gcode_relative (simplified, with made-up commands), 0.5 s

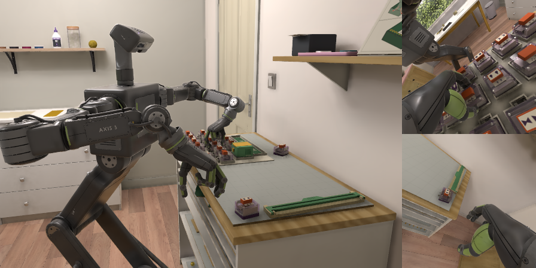R 421 -357 1001, 0 -1 -100, 94 35 0, 67, tips 14 6 125, 24 88 126, 7 88 125, -10 41 66, -21 39 59. L 271 393 908, 1 0 -100, 87 49 0, 47, tips 15 -16 124, 23 -78 126, 6 -78 126, -10 -43 56, -22 -42 51. Base. Camera 637 -1065 1339, -28 93 -24, 96 29 -1

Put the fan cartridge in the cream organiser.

T1 G91 G1 X0.3 Y-0.1 Z-0.2 A0.0 B0.0 C0.0 S66.8
T2 G91 G1 X-0.1 Y0.6 Z-2.0 A0.0 B0.0 C0.0 S46.1
T2 M100 (thumb) -1.3 20.7 3.9
T2 M100 (index) 0.7 -10.9 1.4
T2 M100 (middle) 0.7 -11.7 3.3
